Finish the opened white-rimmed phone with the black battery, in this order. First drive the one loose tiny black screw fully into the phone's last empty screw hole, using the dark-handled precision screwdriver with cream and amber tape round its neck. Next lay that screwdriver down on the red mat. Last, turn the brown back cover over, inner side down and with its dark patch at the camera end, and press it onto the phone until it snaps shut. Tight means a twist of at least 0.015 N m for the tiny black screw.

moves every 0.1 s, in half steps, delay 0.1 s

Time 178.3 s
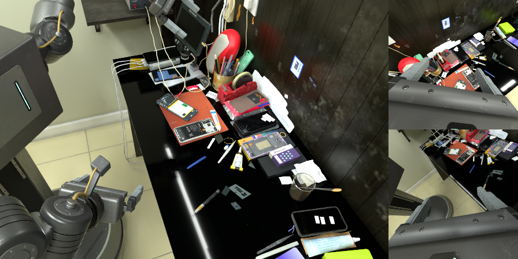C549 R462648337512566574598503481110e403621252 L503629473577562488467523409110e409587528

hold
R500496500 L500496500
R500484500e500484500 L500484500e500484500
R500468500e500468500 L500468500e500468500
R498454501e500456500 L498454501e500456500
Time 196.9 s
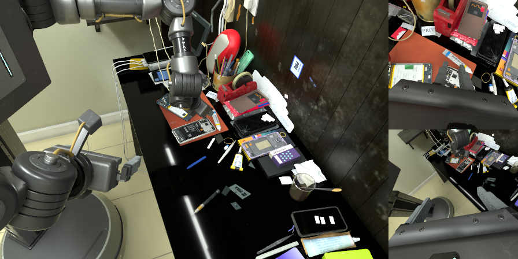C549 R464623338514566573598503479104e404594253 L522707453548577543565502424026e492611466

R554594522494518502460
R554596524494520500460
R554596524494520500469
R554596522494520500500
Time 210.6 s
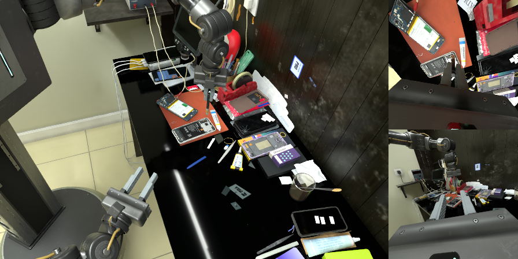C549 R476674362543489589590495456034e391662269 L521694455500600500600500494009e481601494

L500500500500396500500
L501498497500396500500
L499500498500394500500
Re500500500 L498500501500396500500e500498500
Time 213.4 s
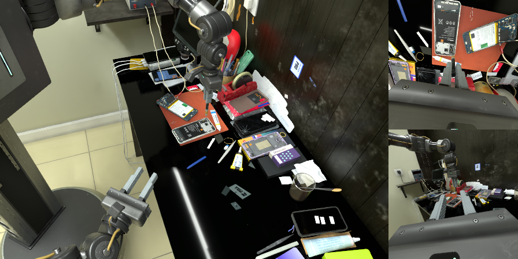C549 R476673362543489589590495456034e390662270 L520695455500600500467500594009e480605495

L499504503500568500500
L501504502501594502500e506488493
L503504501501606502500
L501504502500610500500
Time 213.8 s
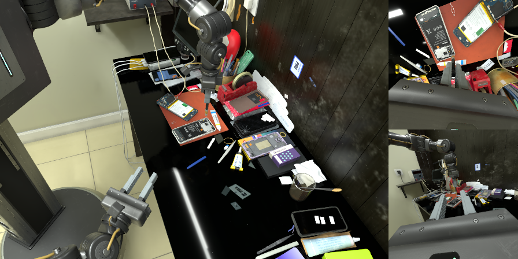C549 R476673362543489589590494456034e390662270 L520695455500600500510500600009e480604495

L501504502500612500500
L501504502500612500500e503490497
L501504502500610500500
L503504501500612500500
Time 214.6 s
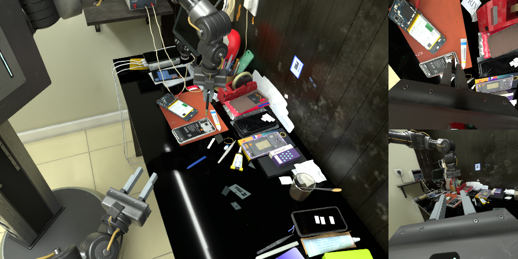C549 R476673362543489589590494456034e390663270 L520695455500600500598500480009e481599493

L502504499500610500500e504484494
L502504499500610500500
L502504499500610500500e502496499
L502504499500610500500
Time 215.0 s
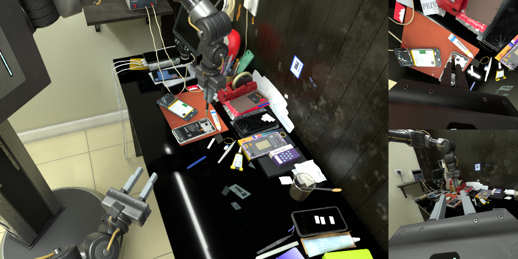C549 R476673362543489589590494456034e390662270 L521695455499600500555500417009e482597492

L499504498500610500500
L497504499499612498500e498504505
L499504498500612500500
L501504502498612501500
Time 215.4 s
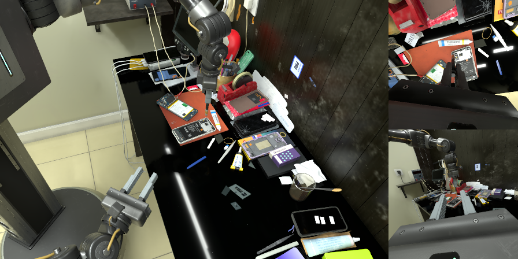C549 R476673362543489589590495456034e390662270 L521695455500600500490500400009e482597492

L499504498500610500500e499504503
L499504498500612500500
L497504499500610500500
L499504503498612501500e499500503
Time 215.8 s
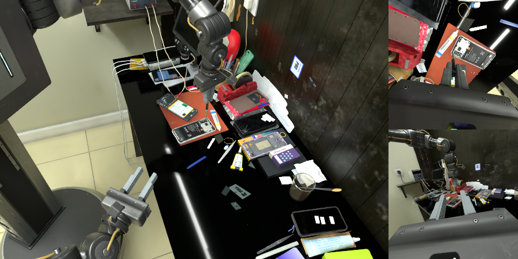C549 R476673362543489589590494456034e390663270 L520695455500600500417500445009e482597492

L498504501500612500500
L498504501500610500500
L498504501500610500500
L500504500501602502500
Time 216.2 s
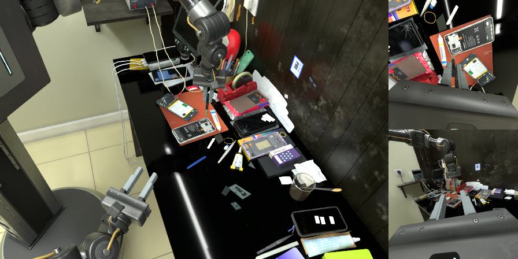C549 R476673362543489589590494456034e390662270 L520695455501600500402501521009e482596492

L500504500501568502500
hold
L500504500
hold
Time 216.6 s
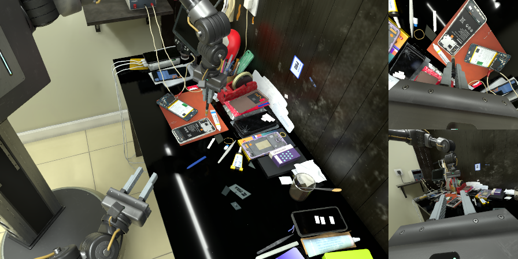C549 R476673362543489589590495456034e390662270 L520695455500600500418500557009e482595491

L500504500500500500500
L500502500
L500498500
L500496500500474500500
L502496499500430500500
L502498499500396500500
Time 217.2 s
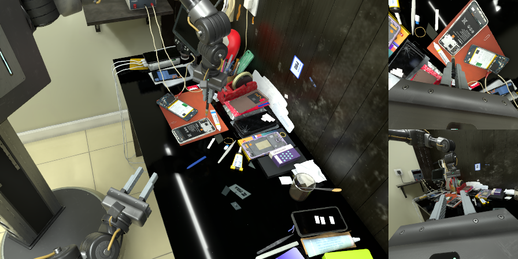C549 R476674362543489589590495456034e390662270 L520695455500600500411500546009e482595491

L500498500500384500500
L502500499500384500500
L503500501500384500500e499506503
L501500502500384500500
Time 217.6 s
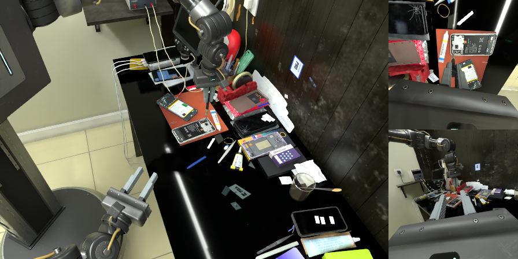C549 R476673362543489589590495456034e390662270 L521695455500600500403500477009e482598492

L500498500502384499500
L500500500502384499500
L501500502500382500500
L501500504500384500500
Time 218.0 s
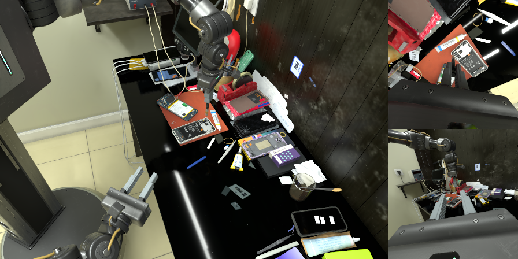C549 R476673362543489589590495456034e390662270 L521695455500600500461500408009e481600493

L499500503500382500500e498508505
L496500501500384500500
L498498501500384500500
L498498501500384500500
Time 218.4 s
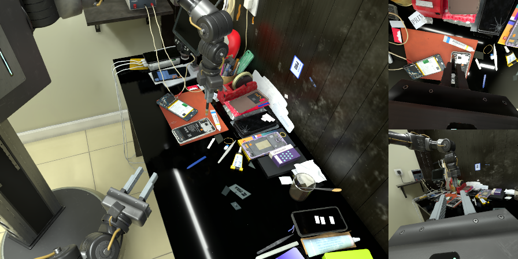C549 R476673362543489589590495456034e390662270 L521695455500600500542500409009e481602494

L499500498502382499500
L498500501500384500500e499504503
L498500501500382500500
L496500501500384500500
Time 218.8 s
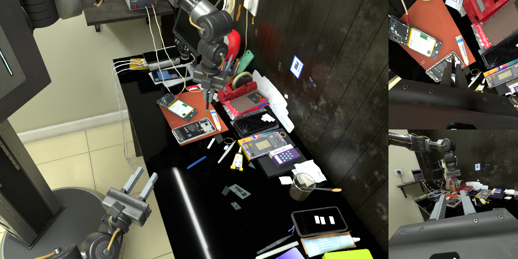C549 R476673362543489589590495456034e390662270 L521695455500600500592500461009e480604495

L496500500500384500500e504498499
L499498498500384500500
L499498498500384500500
L497500499500382500500e502502499
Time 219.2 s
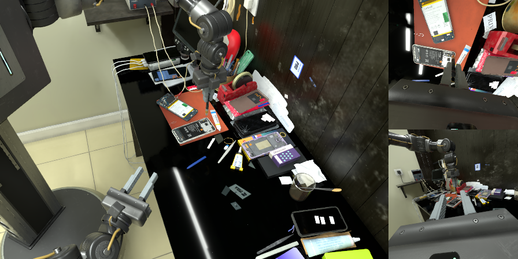C549 R476673362543489589590494456034e390662270 L520695455500600500591500542009e480604495

L499500498500384500500e503492497
L501500497500384500500
L499500498500382500500
L499500498500398500500
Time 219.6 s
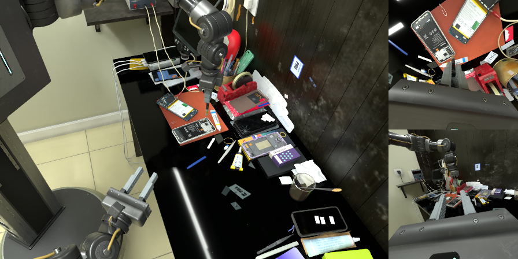C549 R476673362543489589590495456034e390661270 L520695455500600500530500596009e480605495

L500502500500430500500
L500504500
L498506501500508500500e500494500
L498504501500548500500
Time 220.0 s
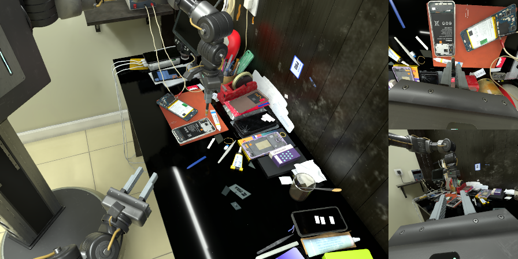C549 R476673362543489589590495456034e390661270 L520695455500600500478500598009e480607495

L498504501500586500500
L499504503500610500500
L499504503500618500500
L499504503500618500500e502488499
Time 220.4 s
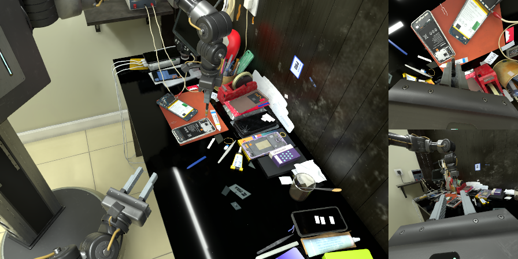C549 R476673362543489589590495456034e390662270 L520695455500600500538500592009e480605495

L503504501501620502500
L503504501501620502500
L501504502500620500500
L503504501500620500500e500490496
